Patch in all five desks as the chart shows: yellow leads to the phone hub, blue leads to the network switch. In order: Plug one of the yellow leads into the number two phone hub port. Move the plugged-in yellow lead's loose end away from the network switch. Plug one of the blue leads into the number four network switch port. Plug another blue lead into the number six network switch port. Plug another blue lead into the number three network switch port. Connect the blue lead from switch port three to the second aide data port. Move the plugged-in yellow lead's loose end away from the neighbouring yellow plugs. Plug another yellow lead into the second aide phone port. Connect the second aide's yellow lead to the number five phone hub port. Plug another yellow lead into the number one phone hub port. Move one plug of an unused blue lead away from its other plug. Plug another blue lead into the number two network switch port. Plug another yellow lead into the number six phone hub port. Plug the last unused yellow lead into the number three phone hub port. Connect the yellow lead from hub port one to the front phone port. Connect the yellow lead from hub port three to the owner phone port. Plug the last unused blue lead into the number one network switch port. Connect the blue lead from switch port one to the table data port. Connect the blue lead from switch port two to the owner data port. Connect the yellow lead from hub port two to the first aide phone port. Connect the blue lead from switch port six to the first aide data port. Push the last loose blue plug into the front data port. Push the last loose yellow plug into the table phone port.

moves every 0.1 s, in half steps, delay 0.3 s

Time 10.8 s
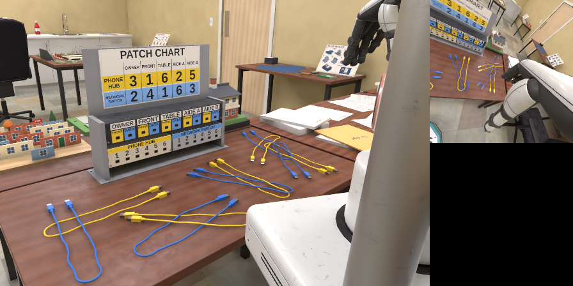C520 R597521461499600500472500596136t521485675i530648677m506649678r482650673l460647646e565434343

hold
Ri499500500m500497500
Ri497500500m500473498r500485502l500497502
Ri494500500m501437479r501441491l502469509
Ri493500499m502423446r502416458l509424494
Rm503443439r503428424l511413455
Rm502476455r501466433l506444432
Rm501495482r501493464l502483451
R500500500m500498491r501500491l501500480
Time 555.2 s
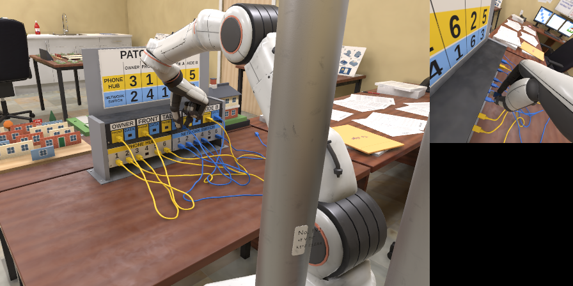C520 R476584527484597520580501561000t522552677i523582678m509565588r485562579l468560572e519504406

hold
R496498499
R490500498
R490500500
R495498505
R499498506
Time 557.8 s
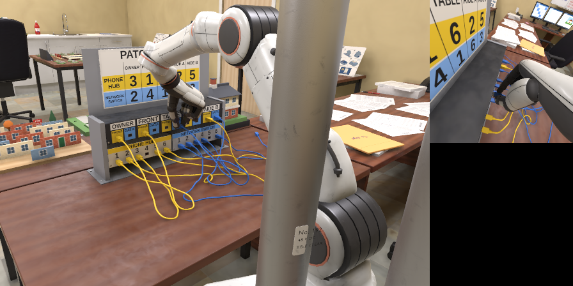C520 R472585529480594526583502556000t519554676i522583679m509564589r486561579l469560572e518505407

R503500497t503510497i502489497
Rt500499500i500501500
R502500499
R507502496500496500500t499498500i499501500
R512504493500492500500t500498500i500501500
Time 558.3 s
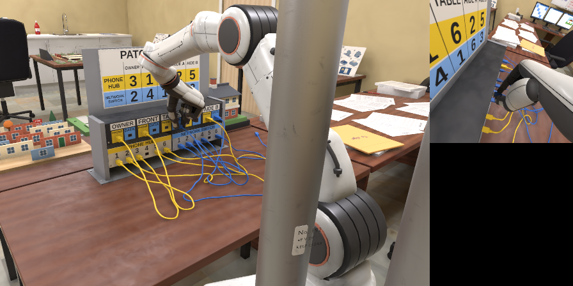C520 R472585529480594526583502556001t520552677i523584679m509564589r486561579l469560572e518505406

R515504489500492500500t500495499i499504499m500500501r500500501l500500501
R515504489500492498500t501493500i499506499m500501505r500499502l500499502
R513504491502490499500i499504499m500500507r500497509l501497507
R510502492502492500500t502497500i500501500m500496508r500498505l502495507
R508500494500496500500t501500500m499498509r500498509l501498507
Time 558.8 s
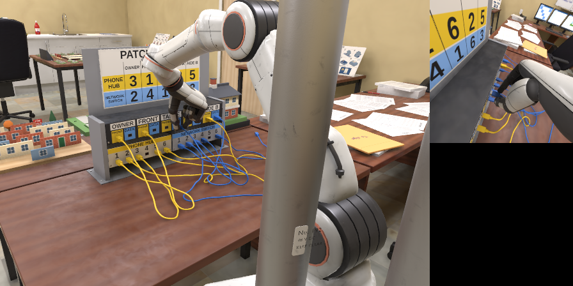C520 R474586527479595525579501561008t520547676i522588678m510564591r486561580l468559573e520503404

R505500497m499501505r500498507l500500504
Rm499502505l500501504
Rm500500503r500500503
Rt500502500i500497500m500499504r500500502l501499503
Rt500505500i500495500r500500501
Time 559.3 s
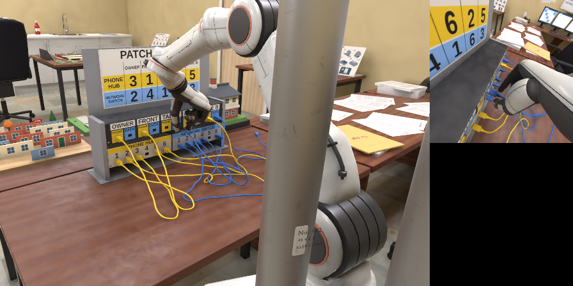C520 R476587526479594525577500564010t521544676i522589678m509563602r486557592l469556582e522501402

Ri500494500
Rt500504500i500494500
Rt500504500i501494500
Rt500504500i501494500
Rt500504500i501494500
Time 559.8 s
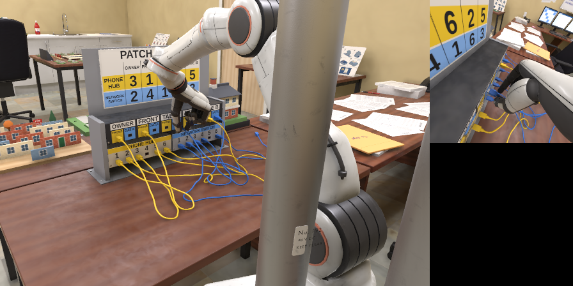C520 R476587526479594525577500564002t521549677i522583678m509562605r486557594l470555585e522501402

Rt500500499i500497500
Rt501511496i502488495m500500498r500500498l501501498
Rt502523492i504477490m500499495r500500496l501501496
Rt503532488i506469485r500500496
R502496500t504534486i507466484m500500495r500500496l501501496
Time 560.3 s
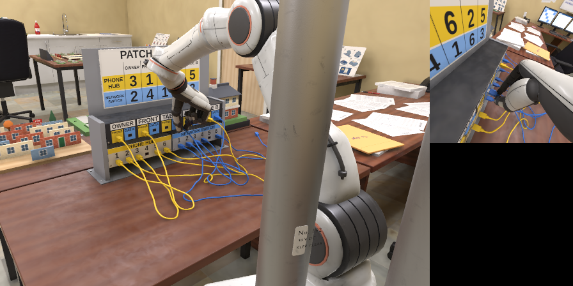C520 R476587526479594525577500564000t521551676i523577679m509562605r486557594l470555584e522501402

R503494503t504537484i507463481m500500495r500500496l501501496
R501494502t505538482i508461479r500500496
R497494503m500500496r500501496l500501497
R495494505t505538482i508460479m500500496r500501496l500501497
R492496506
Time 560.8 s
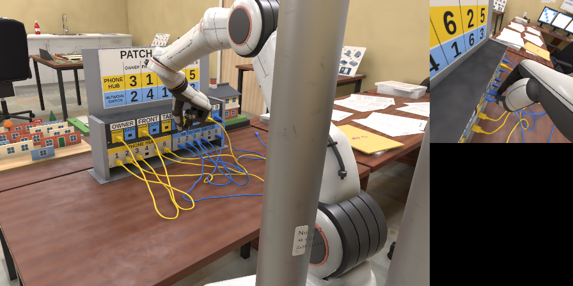C520 R476587527479595525577500564000t521555676i523577678m509561597r486557587l470557578e522501403

R490496508m500500496r499501496l500501497
R486496507
R484494508t507538483m500501497r499501497l500501498
R485494509
R485494511m500502498r500502499
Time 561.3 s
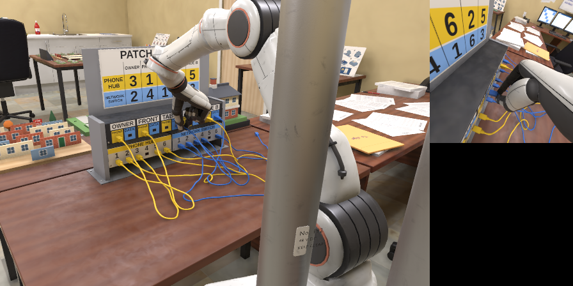C520 R475587527479595524577501563000t519556675i523577678m509562592r486558582l469559574e521502404

R483494512
hold
Rt507538482m500500499r500502499
R484494513
hold
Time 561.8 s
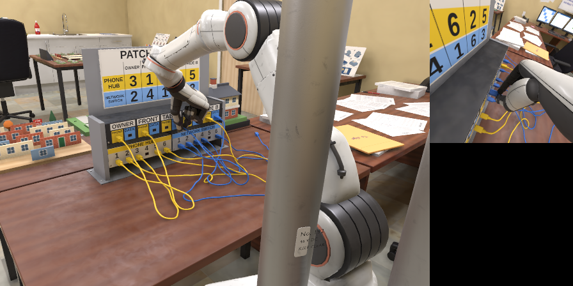C520 R475587528480595524578501563000t519556675i523577678m509564589r486561580l469559573e520503405

R487494511t506537483i508459479
R495496505t505525490i505472487m500500503r499499502l501499502
R502496499t503499499i501498497m500499506r500497509l501497508
R504496499t502482501i498517500m500496512r500497507l501498506
R500490500t500479501i497520499m500498512r500498510l501498509
R496478501t500479501i497522500r500499507
R497466497t500492500i499508500m500500503r500498504l501498504
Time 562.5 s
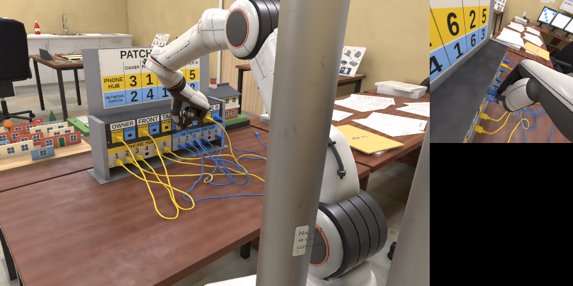C520 R475587527479595525577500564000t521552675i524580677m509562596r486558587l470557579e521502404

R512456478500510500500t500499500m499501502r500500502l500500502
R533456457498524500500t500503500i500497501r500500501
R555472446498536500500
R569494445497544497500m500500501
R570510449497546497500
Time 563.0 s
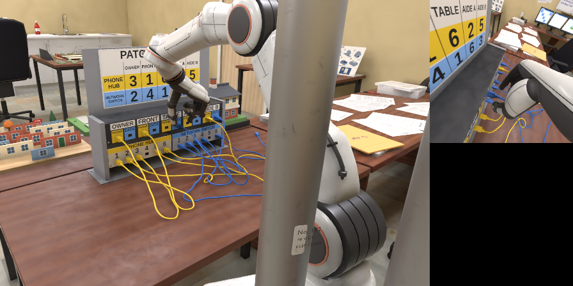C520 R479577522482594527584501554024t522535676i522598678m509562605r486557593l470556585e523499400

R567516455497546497500
R563520460495548497500
R560518465494548499500
R558520467494548499500
R558520467497548497500
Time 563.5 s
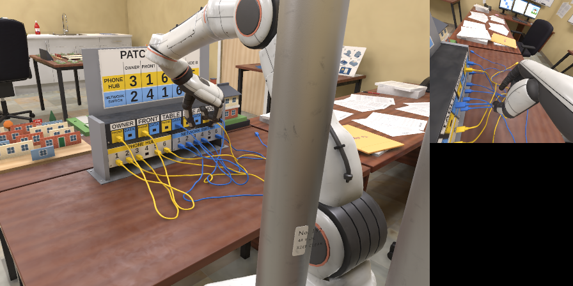C520 R497580510495595530599501514022t521536676i522598678m509562605r486557594l470556585e525497397

R555520468497548497500
R555518470494548499500
R555518470494548500500
R555518470496548501500
R553518470496546499500
